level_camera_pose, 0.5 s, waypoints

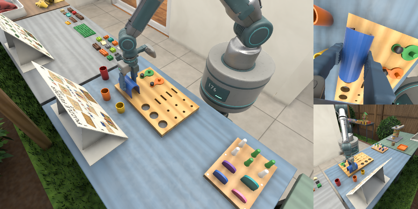R -117 659 677, 1 100 0, 75 0 66, 55. Base. Camera 729, 1 78 63, 100 -1 0
R471665419501600500575500566055 B500500500

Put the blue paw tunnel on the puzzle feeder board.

R471667419501600500575500566046
